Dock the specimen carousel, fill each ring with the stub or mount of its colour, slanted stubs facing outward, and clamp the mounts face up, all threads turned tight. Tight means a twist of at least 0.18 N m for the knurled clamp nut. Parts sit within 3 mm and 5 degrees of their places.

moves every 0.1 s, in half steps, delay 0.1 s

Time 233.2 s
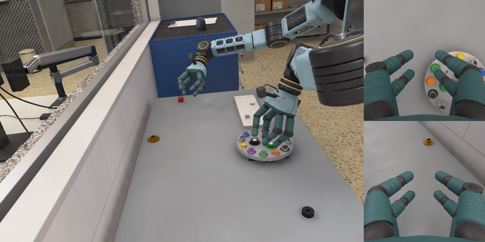C528 R492611529456552427414500551032t519476631i519524631m481524631r481476631e588569546 L543607416457589486468499595032t518524631i519475631m481475631r481525631e556540350

R470512570505544496500
R469516575507544495500 L502502493499500498500
R468518575507544495500
R472520565505536496500
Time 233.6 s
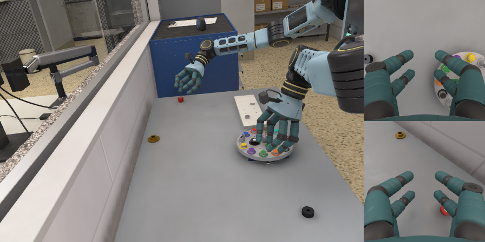C528 R486614542440555442431500572032t519476631i519524631m481524631r481476631e590568548 L544608412460591486468500595032t518524631i519475631m481476631r481525631e559540345

R481520547503526497500
R490514527
hold
hold
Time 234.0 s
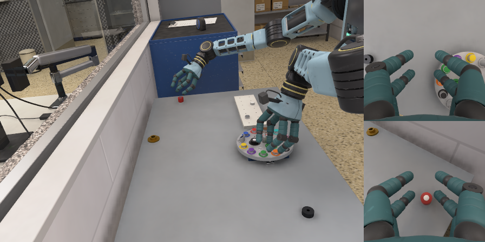C528 R482617552432557454444500583032t519476631i519524631m481524631r481476631e587568546 L544608411460591486468500595032t518524631i519475631m481476631r481525631e559539345

hold
R501498497
hold
hold
hold
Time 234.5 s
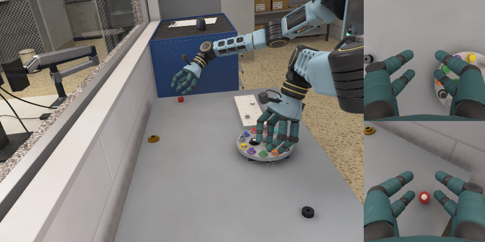C528 R481617552432558455444500583032t519476631i519524631m481524631r481476631e587568546 L544608411460591486468500595032t518524631i519475631m481476631r481525631e559539345

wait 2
R503494497
hold
R503496497
hold
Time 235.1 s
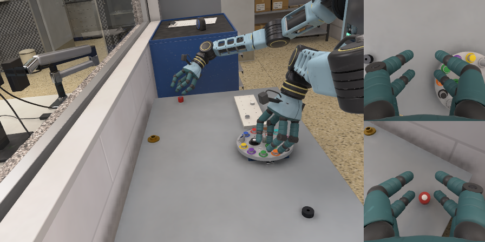C528 R481617552432558454444500583032t519476631i519524631m481524631r481476631e587568546 L544608411460591486468500595032t518524631i519475631m481476631r481525631e559539345

hold
R501512497
R501526497
R501534497
R501534496
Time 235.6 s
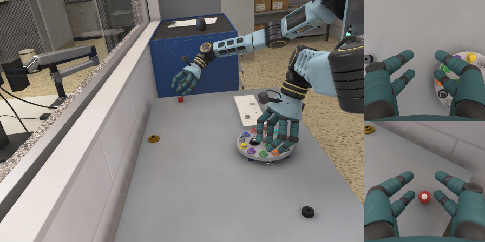C528 R481619552432557454444500583032t519476631i519524631m481524631r481476631e586569545 L544608411460591486468500595032t518524631i519475631m481476631r481525631e559539345

R503522497
hold
hold
hold
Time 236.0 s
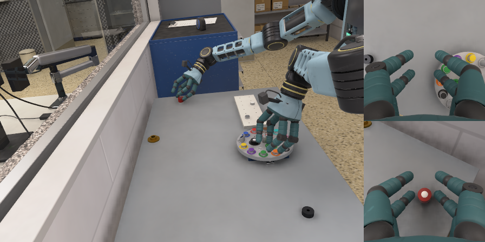C528 R481624552432557454444500583032t519476631i519524631m481524631r481476631e584569543 L544608411460591486468500595032t518524631i519475631m481476631r481525631e559539345

R501498497
hold
hold
hold
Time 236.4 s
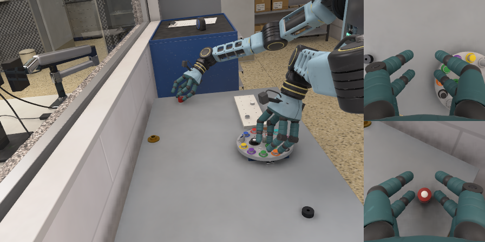C528 R481624552432558454444500583032t519476631i519524631m481524631r481476631e584569543 L544608411460591486468500595032t518524631i519475631m481476631r481525631e559539345

Rm500495501r500505501
hold
Rm500495501
Rm500494500r500506501
Rm500493500r500506500
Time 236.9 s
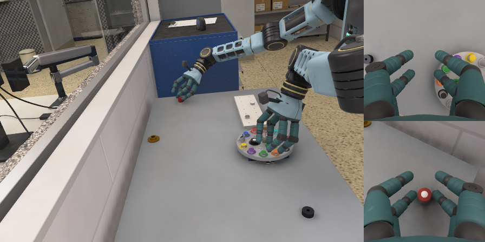C528 R481624552432558454444500583032t519476631i519524631m481520632r481480632e584569543 L544608411460591486468500595032t518524631i519475631m481476631r481525631e559539345

Rm500493500r500506500
Rm500493500r500507500
Rm500491499r500508499
hold
hold
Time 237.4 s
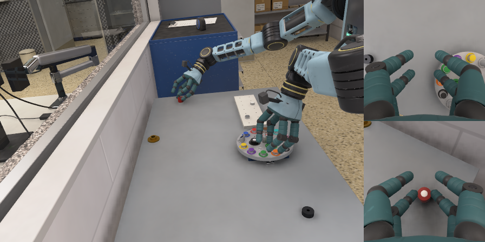C528 R481624552432558455444500583032t519476631i519524631m481518634r481481634e584569543 L544608411460591486468500595032t518524631i519475631m481476631r481525631e559539345

R501486497
R504474494
R516462479
R531458457501496502500e567498546
R551460429501492502500 L504498499
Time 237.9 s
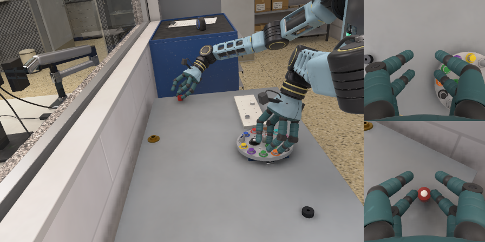C528 R482621551432558455445500583032t519476631i519524631m481518634r481481634e587570545 L544608411460591486468500595032t518524631i519475631m481476631r481525631e559539345

R566466404498488501500
R575472388497486499500
R577478383497484499500
R579482382498482501500
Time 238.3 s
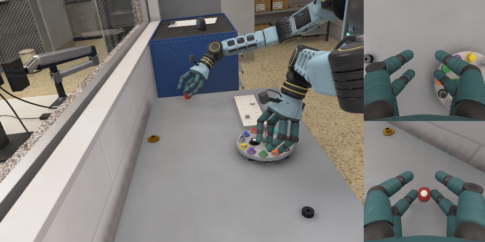C528 R491615537434558452441499580032t519476631i519524631m481518634r481481634e602567554 L544607411460591486468500595032t518524631i519475631m481476631r481525631e559539345

R580486384498480501500
R580488384498480501500
R578488385499480498500
R576490386499478498500
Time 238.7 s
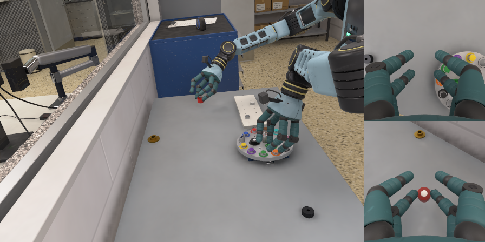C528 R504612518439557445433499574032t519476631i519524631m481518634r481481634e611562560 L544607411460591486468500595032t518524631i519475631m481476631r481525631e559539345

R576492386499478498500
R577494388498478501500e505478509
R578496387498480501500e501488504
R577496388500480500500
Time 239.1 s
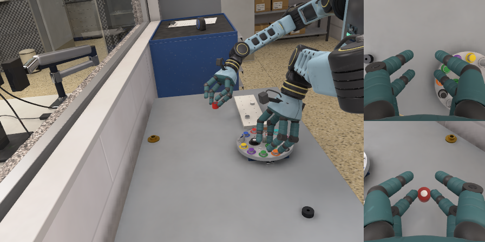C528 R518611498446558438425500566032t519476631i519524631m481518634r481481634e614557562 L544608411460591486468500595032t518524631i519475631m481476631r481525631e559540345

R576496386500480500500
R576498386500480500500
R576500386498482501500
R577504388500482500500
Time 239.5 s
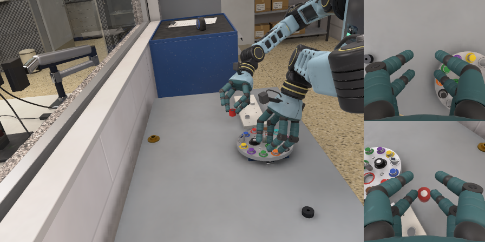C528 R531611479454558433418500557032t519476631i519524631m481518634r481481634e614558561 L544607411460591486468500595032t518524631i519475631m481476631r481525631e559539345

R577506388500484500500
R573510391500486500500
R568514399498488501500
R555520421
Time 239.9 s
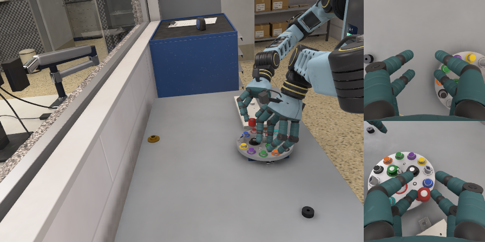C528 R544612459460558429413500549032t519476631i519524631m481518634r481481634e614569556 L544607411460591486468500595032t518524631i519475631m481476631r481525631e559539345

R539522443500494500500
R523518468
hold
hold
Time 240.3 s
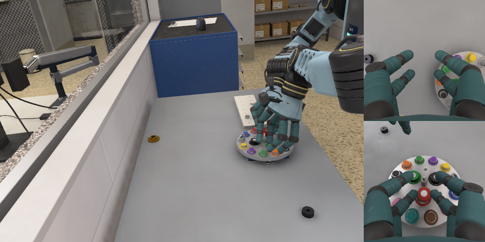C528 R551616448463557427411500545032t519476631i519524631m481518634r481481634e616578550 L544607411460591486468500595032t518524631i519475631m481476631r481525631e559539345

hold
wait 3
R501500502
R501502502
hold
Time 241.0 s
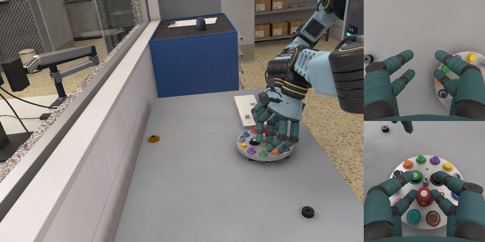C528 R552617448463558427411500545032t519476631i519524631m481518634r481481634e616578550 L544608411460591486468500595032t518524631i519475631m481476631r481525631e559539345

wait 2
R503500501
R501500504
hold
R501502502
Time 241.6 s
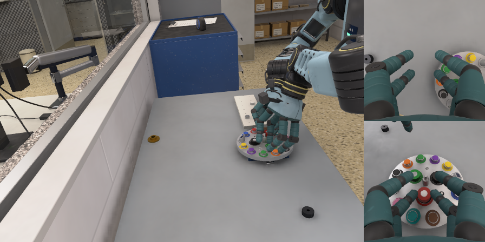C528 R552617448463558427411500545032t519476631i519524631m481518634r481481634e616578550 L544608411460591487468500595032t518524631i519475631m481476631r481525631e559539345

R502510499
R502516499
R502514499
R502508499
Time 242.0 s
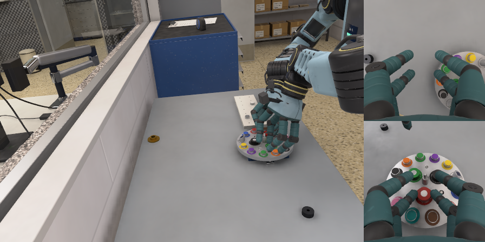C528 R552619449463558427411500545032t519476631i519524631m481518634r481481634e617578550 L544608411460591486468500595032t518524631i519475631m481476631r481525631e559539345

hold
hold
Rm500494498r500506498
Rm500498500r500502500
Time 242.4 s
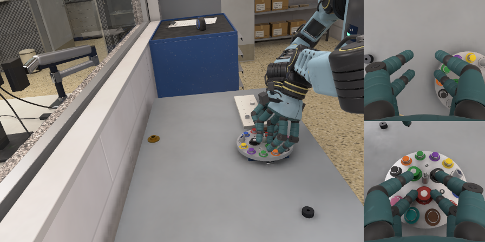C528 R552619449463558427411500545032t519476631i519524631m481518634r481481634e617578550 L544607411460591487468500595032t518524631i519475631m481476631r481525631e559539345

Rt500499500i500501500m500501500r500499500
Rt500496500i500504500m500504500r500497500
Rt500497500i500503500m500504499r500496499
R502498499t500501500i500499500
